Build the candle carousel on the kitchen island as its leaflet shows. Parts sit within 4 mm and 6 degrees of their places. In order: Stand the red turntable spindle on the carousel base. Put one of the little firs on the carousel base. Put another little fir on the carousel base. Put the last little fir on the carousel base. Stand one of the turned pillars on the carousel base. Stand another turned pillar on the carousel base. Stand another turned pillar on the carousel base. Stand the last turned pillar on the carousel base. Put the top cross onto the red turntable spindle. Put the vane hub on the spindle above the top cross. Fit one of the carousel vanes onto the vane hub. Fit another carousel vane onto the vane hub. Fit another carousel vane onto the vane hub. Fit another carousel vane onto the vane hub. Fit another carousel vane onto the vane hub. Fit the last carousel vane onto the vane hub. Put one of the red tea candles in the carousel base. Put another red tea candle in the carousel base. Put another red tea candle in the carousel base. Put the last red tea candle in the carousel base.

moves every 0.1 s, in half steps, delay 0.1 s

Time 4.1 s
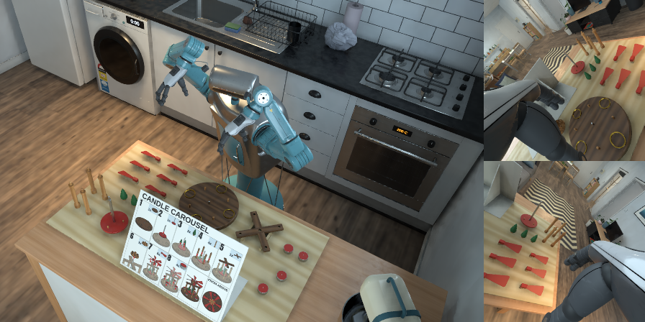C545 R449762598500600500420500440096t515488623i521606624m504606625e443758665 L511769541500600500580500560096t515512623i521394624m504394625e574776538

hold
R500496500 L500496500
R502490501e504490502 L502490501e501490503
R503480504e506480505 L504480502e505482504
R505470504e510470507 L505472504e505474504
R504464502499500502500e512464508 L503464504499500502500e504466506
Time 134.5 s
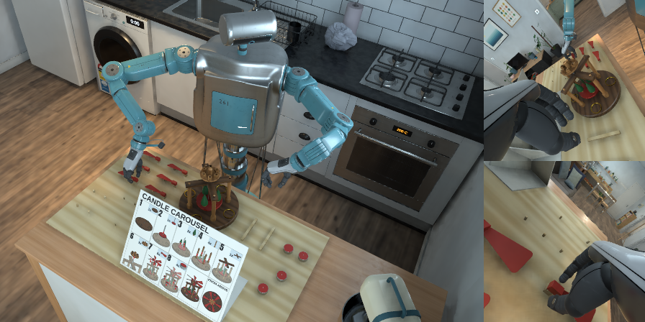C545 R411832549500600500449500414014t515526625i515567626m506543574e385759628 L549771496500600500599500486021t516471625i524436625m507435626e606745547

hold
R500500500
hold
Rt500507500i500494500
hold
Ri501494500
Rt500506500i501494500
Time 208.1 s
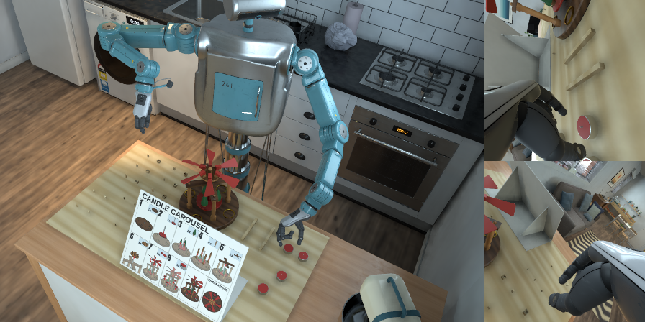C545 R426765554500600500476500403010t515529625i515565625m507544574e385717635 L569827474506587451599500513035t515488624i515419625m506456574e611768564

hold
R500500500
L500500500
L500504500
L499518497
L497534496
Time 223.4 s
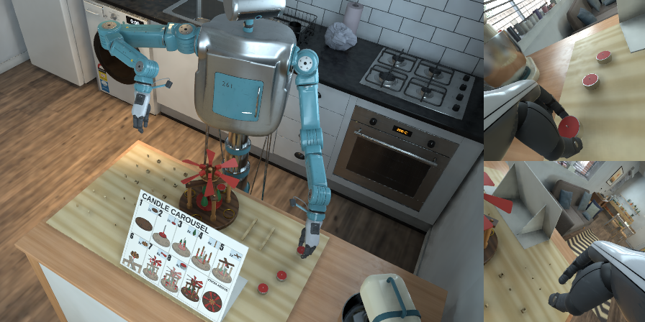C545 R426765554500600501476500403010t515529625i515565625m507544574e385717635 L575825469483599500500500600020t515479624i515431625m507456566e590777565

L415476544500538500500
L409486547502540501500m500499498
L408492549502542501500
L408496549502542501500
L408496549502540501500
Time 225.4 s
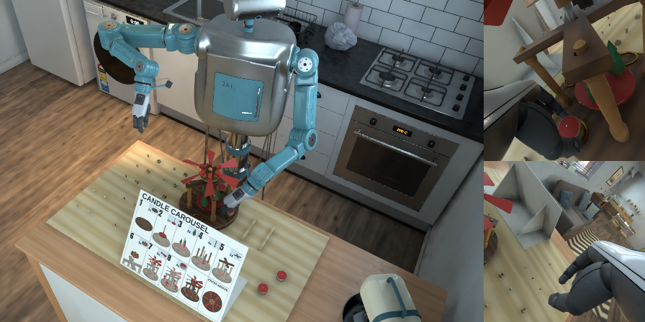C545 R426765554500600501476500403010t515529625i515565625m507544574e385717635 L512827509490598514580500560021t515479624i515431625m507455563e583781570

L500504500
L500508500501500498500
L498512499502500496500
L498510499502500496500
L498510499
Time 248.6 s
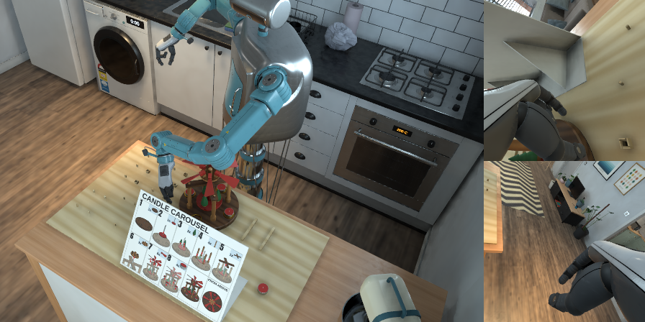C545 R432766669500600501403500478010t515529625i515565625m507544574e485717742 L451818514520598501490501600035t515487624i515419625m507457574e499745504

L520438399495466524500
L549440406493466523500
L570444414492466521500
L587454424491466520500
L595464430489466519500
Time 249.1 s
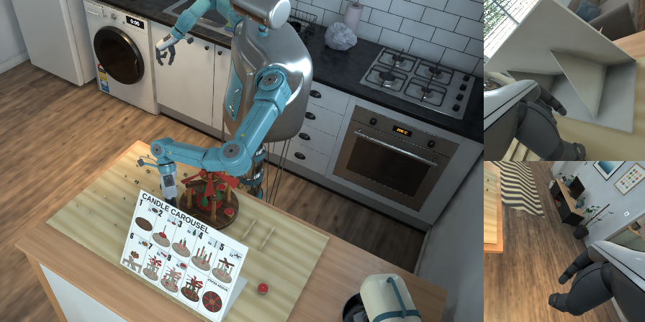C545 R432765669500600501403500478010t515529625i515565625m507544574e485717742 L460803489499600499460500592035t515487624i515419625m507457574e520736488

L602476434489466519500e600458461
L608486436487466518500e601456470
L611498440485466517500e594456480
L607508442486466515500
L577510459490476511500
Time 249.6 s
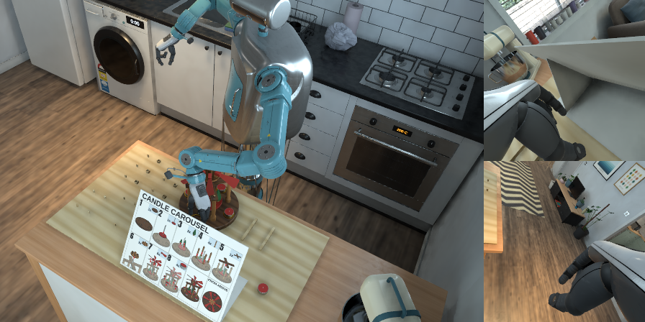C545 R432765669500600501403500478010t515529625i515565625m507544574e485717742 L488798471483597484434501575035t515487624i515419625m507457574e545725481

L538508480496488505500
L515504492497494501500
L512504494
L512504494497496501500
L512504493
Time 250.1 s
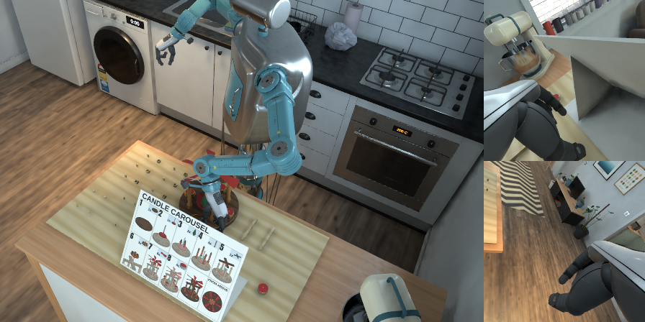C545 R432766669500600501403501478010t515529625i515565625m507544574e485717742 L496800466481596479427501568035t515487624i515418625m507457574e549723481

L512504493499496502500
L512504493499496502500
L512504494497496501500
L512504494497496501500
L512504494497496501500
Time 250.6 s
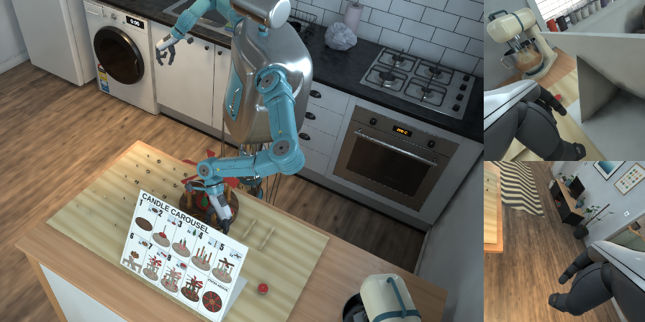C545 R432766669500600501403500478010t515529625i515565625m507544574e485717742 L500801465481595476424501565035t515487624i515418625m507457574e551722481

L510504494499496502500
L510504494499496502500e510502502
Re501502498 L512504493499496502500e518512504
L512504494497496501500e518518504
L512504494496496503500e518514504
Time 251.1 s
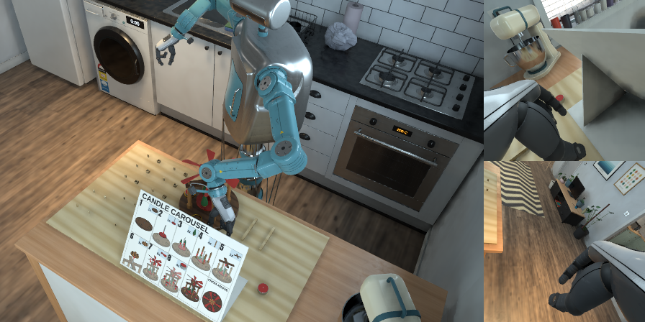C545 R432766669500600501403500478010t515529625i515565625m507544574e485717742 L502802463480595474422501563035t515487624i515418625m507457574e553723481

L514504493496496503500e520514505
L518506491497496501500e522518506
L523508484496492503500e527522508
L532514480494488504500e535524510
L537516478493488506500e536526513
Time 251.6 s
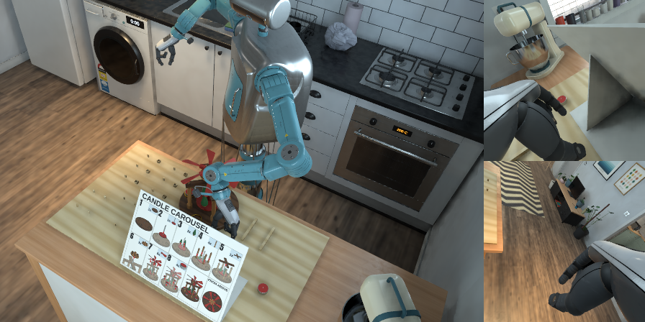C545 R432766669500600501403501478010t515529625i515565625m507544574e485717742 L507804460480593471419501558035t515487624i515418625m507457574e560728483

L537516478491488505500e535526515
L537516478491488505500e533526515
L549526468488482506500e544548528
L570542451485474508500e561578549
L587554439480468510500e559598566
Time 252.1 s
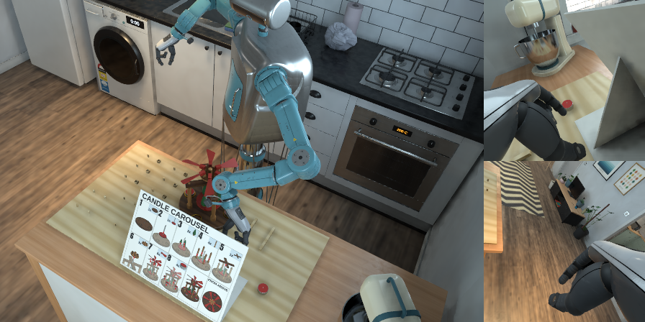C545 R432766669500600501403501478010t515529625i515565625m507544574e485717742 L518809452480590460411501546035t515487624i515418625m507457574e572740490

L591560435478466509500e544602574
L583558438477468507500e518598573
L570552442478470505500e496586564
L555544453483476503500e483568550
L538532467488484503500e480548533
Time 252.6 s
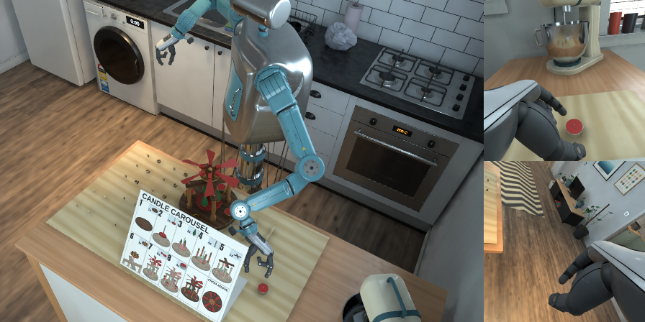C545 R432765669500600501403500478010t515529625i515565625m507544574e485717742 L540823435489579440402501519035t515487624i515418625m507457574e576762507

L520518481493490501500e484528519
L505506494496496500500
hold
hold
hold
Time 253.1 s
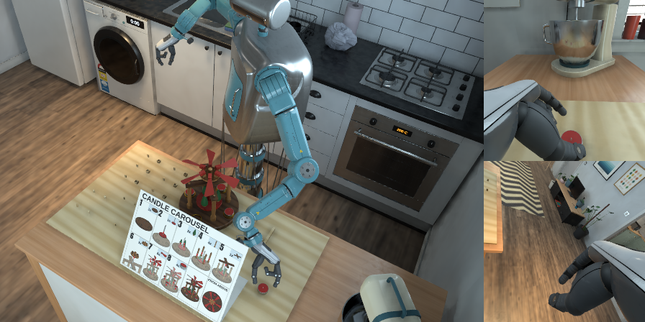C545 R432765669500600501403500478010t515529625i515565625m507544574e485717742 L544826432492577436401501513035t515487624i515418625m507457574e574766509

hold
hold
L498500499
L496500498
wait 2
L500502500
L500512500
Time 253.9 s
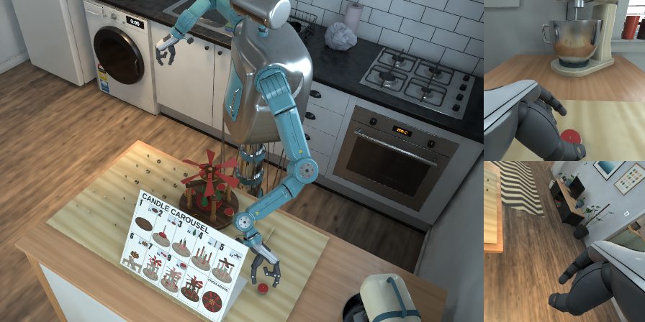C545 R432766669500600501403500478010t515529625i515565625m507544574e485717742 L544826432492577436401501513035t515487624i515418625m507457574e573766509

L498522499501500503500e490516513
L498530499e483526521
L498532499e480528524
L499528502e480524519
L499520502e486516515
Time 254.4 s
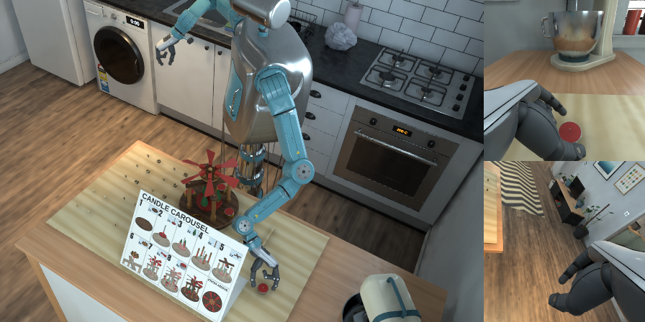C545 R432766669500600501403501478010t515529625i515565625m507544574e485717742 L543833431491577437401500513035t515487624i515418625m507457574e569772513

L500510500
hold
hold
Lt500496500i500503500
L500500500t500494500i500505500
Li500505500
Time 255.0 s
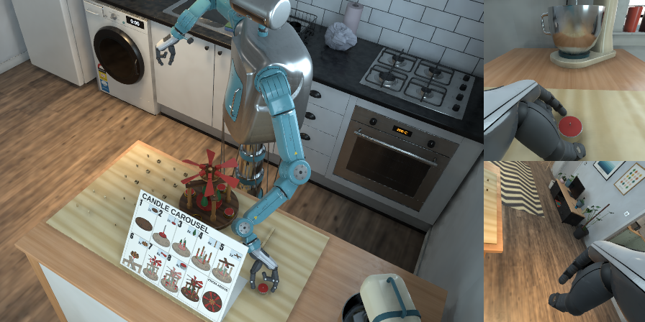C545 R432766669500600501403500478010t515529625i515565625m507544574e485717742 L543835432491577436401500513031t515485624i515421625m507457574e568773514

Lt500496500i500505500
Lt500496500i500505500
Li500505500
Lt500496500i500505500
Lt500496500i500505500
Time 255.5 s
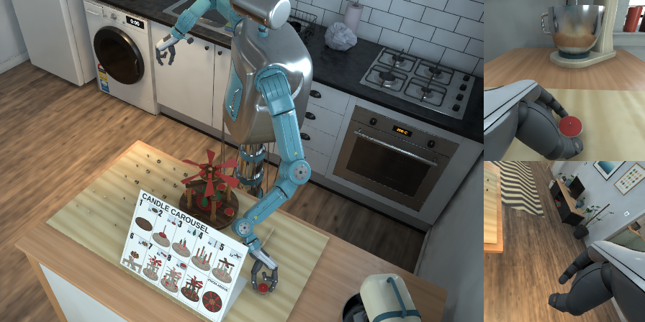C545 R432766669500600501403500478010t515529625i515565625m507544574e485717742 L544835432491577436401500513022t515479624i515428626m507457574e568773514

Lt500496500i500503500
Lt500497499i500504499
Lt500494498i501508498m500500497
Lt500493498
Lt500492499i501508499m500500497
Lt501492499m500500497
Lm500500497
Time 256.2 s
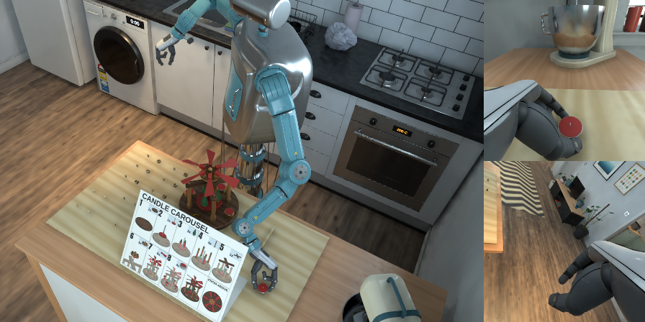C545 R432766669500600501403500478010t515529625i515565625m507544574e485717742 L544835432491577436401500513020t515478624i515430626m507457570e568773514

Lm500500497
hold
Li501508498m500500497
L497490501
L496472503e507506512
L491460509500512500500m500500497e524504520
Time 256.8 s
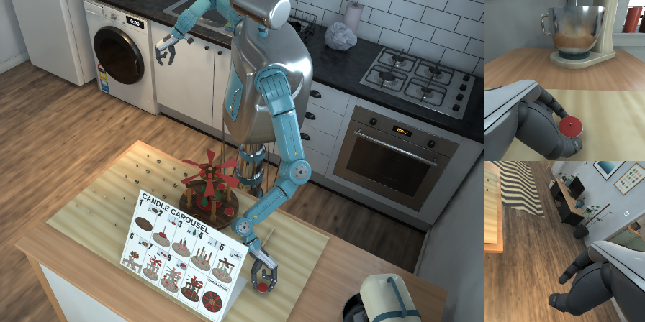C545 R432766669500600501403501478010t515529625i515565625m507544574e485717742 L543832432491577436401500513020t515478624i515430625m507457566e569773515

L482460520500532500500
L472466531498550499500
L462476537500560500500m500499499
L458486542500564500500e570460511
L455492543500564500500e563454503
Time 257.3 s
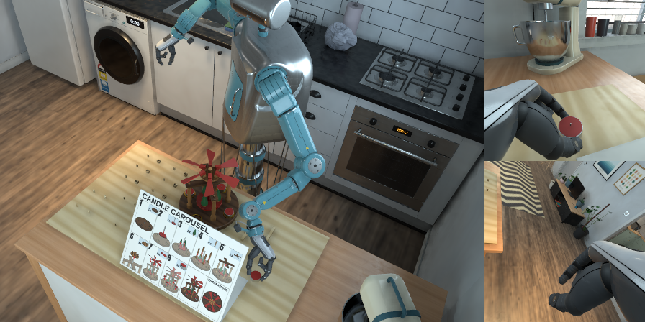C545 R432766669500600501403501478010t515529625i515565625m507544574e485717742 L533824441463577448419500559020t515478624i515430625m507456563e585767520

L453494542500566500500e554452499
L452496541502566501500e544462505
L453496542502566501500e536468508
L453496542500564500500e529462494
L452496539500566500500
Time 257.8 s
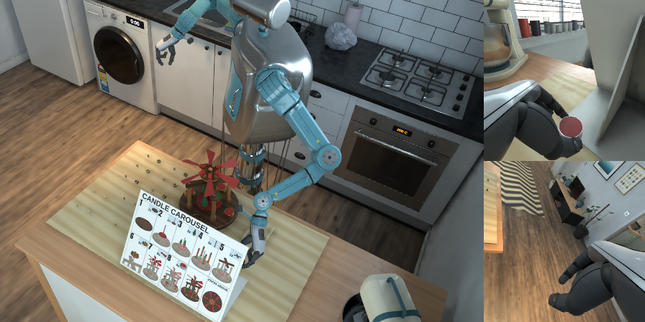C545 R432766669500600501403500478010t515529625i515565625m507544574e485717742 L519823454440577478465501594020t515478624i515430625m507456563e596757520

L451498539502566501500
L451498539502564501500
L450498540500564500500
L450498540500566500500
L448498539502566501500
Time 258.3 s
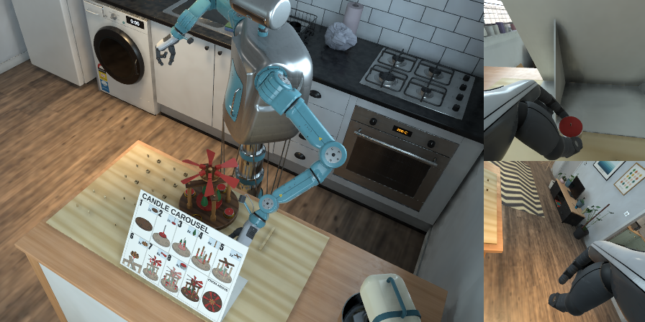C545 R432766669500600501403500478010t515529625i515565625m507544574e485717742 L507822465438577511518500598020t515478624i515430625m507456563e595746510

L448498539502564501500
L447498541500564500500
L448498544500564500500
L448498544502564501500e437488450
L448498544502566501500e430496456
